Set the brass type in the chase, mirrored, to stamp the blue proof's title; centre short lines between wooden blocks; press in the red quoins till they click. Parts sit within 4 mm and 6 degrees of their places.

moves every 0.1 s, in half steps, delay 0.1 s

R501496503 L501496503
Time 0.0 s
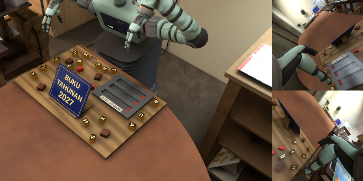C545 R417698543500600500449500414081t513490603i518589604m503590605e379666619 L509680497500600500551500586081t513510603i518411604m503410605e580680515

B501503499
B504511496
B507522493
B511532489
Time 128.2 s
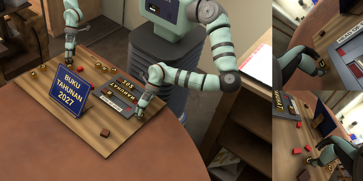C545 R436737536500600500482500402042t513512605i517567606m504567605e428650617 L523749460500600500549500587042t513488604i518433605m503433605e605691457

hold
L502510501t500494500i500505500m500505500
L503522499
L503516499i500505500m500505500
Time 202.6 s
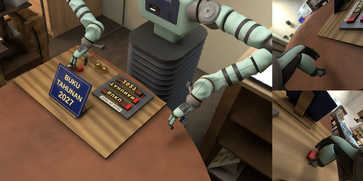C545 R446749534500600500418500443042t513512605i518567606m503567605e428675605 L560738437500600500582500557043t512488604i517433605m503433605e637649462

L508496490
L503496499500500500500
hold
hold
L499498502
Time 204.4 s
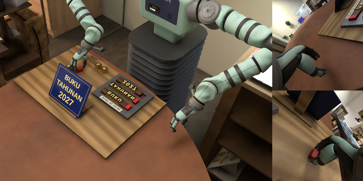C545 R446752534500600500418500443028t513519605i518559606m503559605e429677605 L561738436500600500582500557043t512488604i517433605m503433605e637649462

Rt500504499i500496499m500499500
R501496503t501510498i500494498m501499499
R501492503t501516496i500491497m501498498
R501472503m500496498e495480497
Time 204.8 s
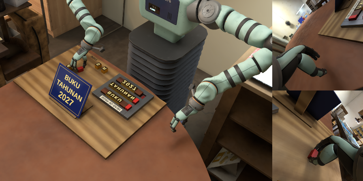C545 R446752534500600500418500443026t513519605i518557605m503558605e429676605 L561738436500600500582500557043t512488604i517433605m503433605e637649462

R503450499i500490498
R516446493t502514497m500495499
R531456485500498500500
R553474474501494498500i499490497
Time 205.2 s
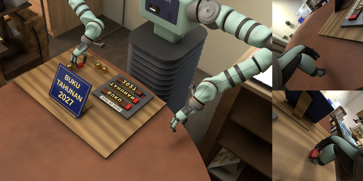C545 R448743533500600500418500443025t512520604i518557606m503558605e427672603 L561737436500600500582500557043t512488604i517433605m503433605e637649462

R573490463502492496500
R590498453502492496500e517540411
R600498448502492496500e526540398
R603498445504490497500e537542395
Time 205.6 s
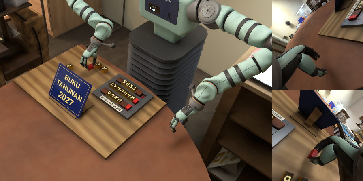C545 R468741522502600502422503438025t513519604i518557605m504558605e431680585 L561738435500600500582500557043t512488604i517433605m503433605e637649462

R604496443502490496500e548538396
R605496446502490496500e554532402
R602496447502490496500e563526407
R602498447502490496500e569522412
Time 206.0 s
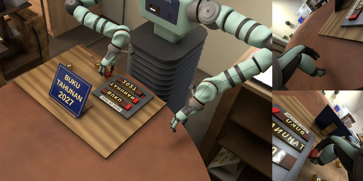C545 R491741509504600505427506432025t513519604i518557605m504558605e443687563 L561738435500600500582500557043t512488604i517433605m503433605e637648462

R603496445502490496500
R603496445500490496500
R600496448500490496500
R587496454500492496500
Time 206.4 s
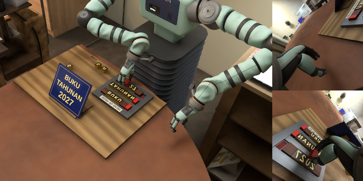C545 R514741497506600507432509427025t513519604i518557605m504558605e461691545 L561738435500600500582500557043t512488604i517433605m503433605e637649462

R570498463500494496500
R547508476499496497500
R528514486498496499500
R515510494
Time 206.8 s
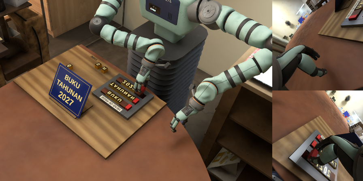C545 R526743491507599508435511425025t513519604i518557605m504558605e472692540 L561738435500600500582500557043t512488604i517433605m503433605e637649462

hold
hold
hold
hold
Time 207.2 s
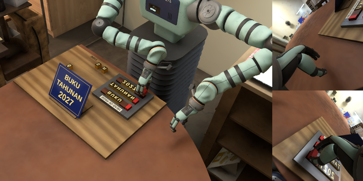C545 R527744490507599508435510424025t513519604i518557605m504558605e473692540 L561738435500600500582500557043t512488604i517433605m503433605e637649462

hold
R496498503502502501500
R496500503503504504500
R499502502
R499506502
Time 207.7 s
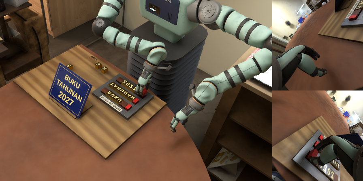C545 R526744490505599509434510426025t513519604i518557605m504558605e474692539 L561738435500600500582500557043t512488604i517433605m503433605e637649462

R498508504
R498508504
R499508502
R501508503
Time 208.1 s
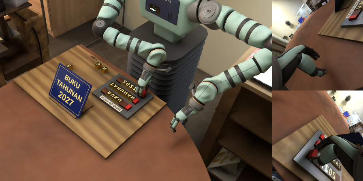C545 R526747490505599509434510426025t513519604i518557605m504558605e474694540 L561738435500600500582500557043t512488604i517433605m503433605e637649462

R499504502
R497500501499500502500
R501500503491500509500
R505502507483500514500
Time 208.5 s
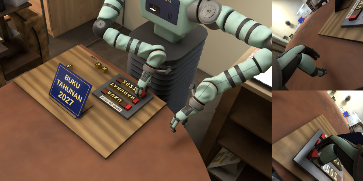C545 R526748490503600506434506426025t513519605i518556605m504558605e475694540 L561738435500600500582500557043t512488604i517433605m503433605e637649462

R505506507
R503508504496500503500
hold
hold
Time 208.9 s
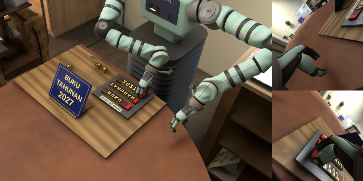C545 R526750490498600501433500425025t513519605i518557605m504558605e476695540 L561738435500600500582500557043t512488604i517433605m503433605e637649462

hold
hold
hold
R498498504t501508498i500496499m500498499
Rt500499500i500499500m500499500
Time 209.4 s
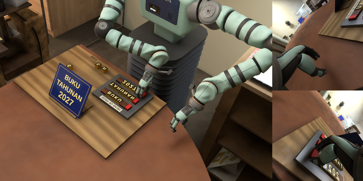C545 R526750490499600501433500425025t513519605i518557605m504558605e476695540 L561738435500600500582500557043t512488604i517433605m503433605e637649462

Ri500501500m500501500
Rt500498500i500502500m500502500
R501496503t500498500i500502500m500503500
R501494503t500498500i500503500m500503500
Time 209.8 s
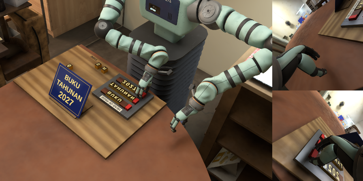C545 R526750490499600501434500425030t513517605i518559605m503560605e476695540 L561738435500600500582500557043t512488604i517433605m503433605e637649462

R501490503t500496500i500506500m500505500
R499484502t500497500
R498476504t500498500
R499472506
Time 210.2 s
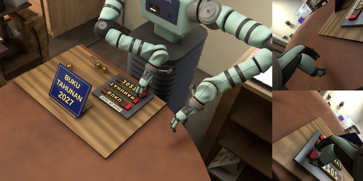C545 R526747490498600501434500425038t513514605i518564605m503564605e475695540 L561738435500600500582500557043t512488604i517433605m503433605e637649462

R500480504
hold
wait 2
Rt504502500i500503500m500501500
Rt525515498i501516499m500511502
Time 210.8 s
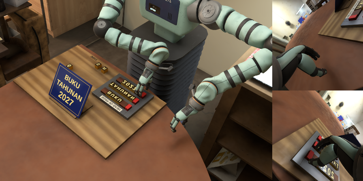C545 R526745490499600501433500425039t513513605i518565605m503564605e475694540 L561738435500600500582500557043t512488604i517433605m503433605e637649462

Rt542533488i502534493m500533500
Rt542550473i504549479m500551490
Rt519557462i504540478m500551480
Rt493550465i502522485m500534480
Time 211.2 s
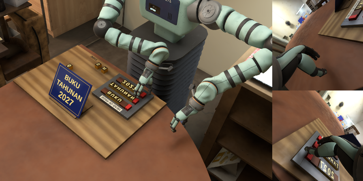C545 R526745490499600501433500425043t558548590i521604596m503603604e475694540 L561738435500600500582500557043t512488604i517433605m503433605e637649462

Rt486530479i501507493
Rt490512491i499498502m500504496
Rt496495505i495480515m500487510
Rt495482511i491454523m500441516
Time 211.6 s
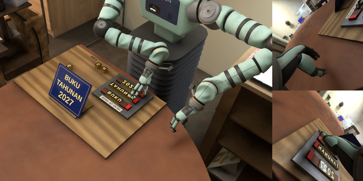C545 R526745490499600501433500425022t549586562i522616586m503627587e475694540 L561738435500600500582500557043t512488604i517433605m503433605e637649462

Rt487470511i494433518m501415491
Rt477462503i497441507m502426468
Rt476466496i500465499m502462462
Ri501484497m501490478
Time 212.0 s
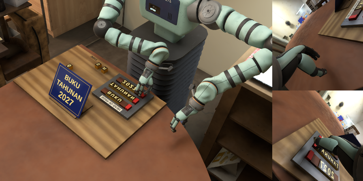C545 R526745490499600501433500425000t533556573i514551607m504541579e475694540 L561738435500600500582500557043t512488604i517433605m503433605e637649462

Rt490489496i500493498
Rt496496499i500496499m500499495
R498504504t499499499i500499500m500500496
R497516505498500499500t499498499i500499500
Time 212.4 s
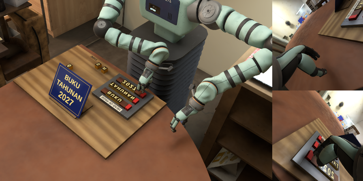C545 R526745490499600501434500425000t519539568i514542605m505536564e475694540 L561738435500600500582500557043t512488604i517433605m503433605e637649462

R498518504499500497500
R499512502e500500500
R500512504t499499500i500499500e501498498
R502516505t499500500
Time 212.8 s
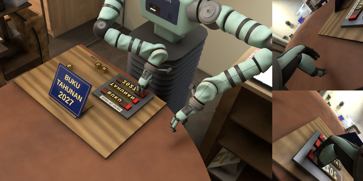C545 R525748490499600500434500425000t519537568i514540605m505537562e474694540 L561737436500600500582500557043t512488604i517433605m503433605e637649462

R502520505
R502522505
R503524506
hold
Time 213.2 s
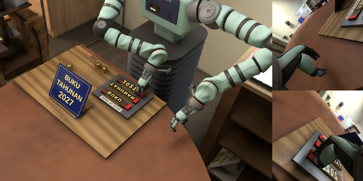C545 R525748490499600499433499425000t518537568i515538604m505537562e475695540 L561738436500600500582500557043t512488604i517433605m503433605e637649462

R503524506503500499500
Ri500502501
hold
R503518506
R503508506
R503500506i499503501
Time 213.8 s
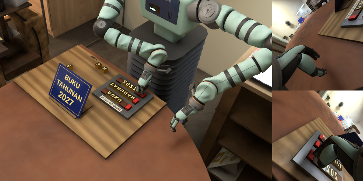C545 R525748490500600499433499425000t518537568i515539604m505537562e474695540 L561738436500600500582500557043t512488604i517433605m503433605e637649462

R503490506i499503501
R484486484
R448488444i500501500
R443496441i500499500
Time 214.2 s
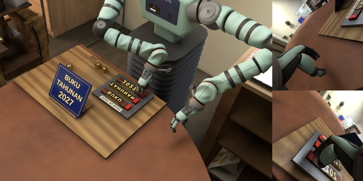C545 R523747487500600501433500425000t518537568i514542605m505537562e472692540 L561738435500600500582500557043t512488604i517433605m503433605e637648462

R471504470
R492508493i500499500
R501510503
R502512505
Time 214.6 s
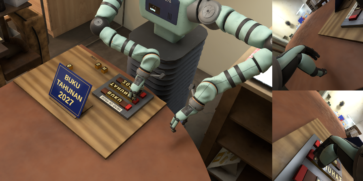C545 R517748480499600500433500425000t518537568i514540605m505537562e471692540 L561737435500600500582500557043t512488604i517433605m503433605e637648462

R502516505
R502520505e505502498
R502524505
R502524505
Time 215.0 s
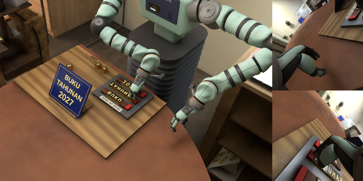C545 R516748480499600499433499425000t518537568i515539604m505537562e471691540 L561737436500600500582500557043t512488604i517433605m503433605e637649462

hold
hold
R505514507
R505504507
R503494506i499504501
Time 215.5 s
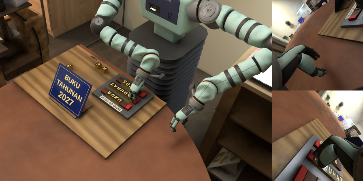C545 R517748480499600500433499425000t518537567i515539604m505537562e471691540 L561738436500600500582500557043t512488604i517433605m503433605e637649462

R496488500
R466488466i500502500
R442492436
R457500454i500502501
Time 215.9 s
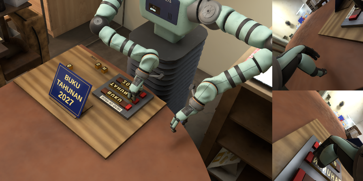C545 R510747473500600501433500425000t518537567i515539604m505537562e470688539 L561737436500600500582500557043t512488604i517433605m503433605e637648462

R484506484i500501500
R497510501
R502508505
R502512505i500501500
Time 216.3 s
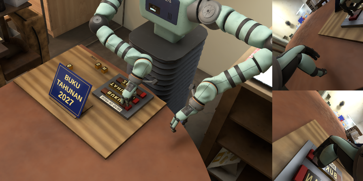C545 R508748470499600500433500425000t518537567i515539604m505537562e470688539 L561737436500600500582500557043t512488604i517433605m503433605e637648462

R503516504
R502520505i499502501
R502524505i499503501e505504498
Ri499504501
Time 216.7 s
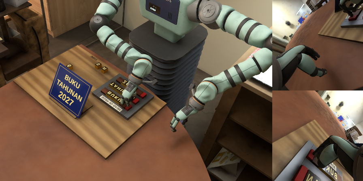C545 R508748470499600499433499425000t518537567i515538604m505537562e470688538 L561737436500600500582500557043t512488604i517433605m503433605e637649462

Ri499505502
Ri499506502
Ri498507502
hold
R503514506
R503504506i498509503
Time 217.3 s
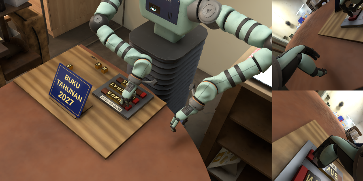C545 R508748470499600499433499425000t518537568i515537604m505537562e470688538 L561738436500600500582500557043t512488604i517433605m503433605e637649462

R503494506
R499480506i499506502
R487458511i499504501
R472440521i500497499
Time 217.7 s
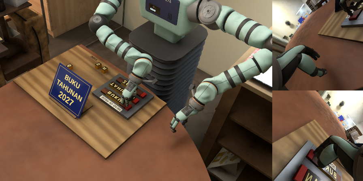C545 R507745470500600500433500425000t518537568i514545606m505537562e468686539 L561738435500600500582500557043t512488604i517433605m503433605e637648462

R448430533i501496499
R426428544e423458535
R410452551499500502500
R402480558
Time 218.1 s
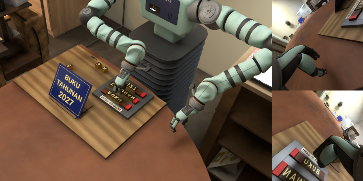C545 R494731478500600499434499425000t518537568i515540605m505537562e451679547 L561737435500600500582500557043t512488604i517433605m503433605e637648462

R398492560
R399496563
R399498563
R403498561e449476588
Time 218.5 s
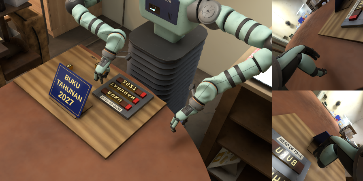C545 R472730491499600499434499425000t518537568i515540605m505537562e436676567 L561737435500600500582500557043t512488604i517433605m503433605e637648462

R416498554
R430498544
R451498530503500499500
R471498520
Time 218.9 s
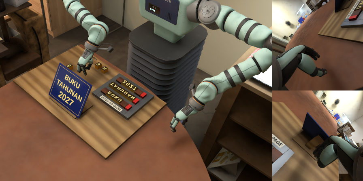C545 R454730501499600500434499425000t518537568i515540605m505537562e429672582 L561737436500600500582500557043t512488604i517433605m503433605e637648462

R485498510
hold
hold
hold
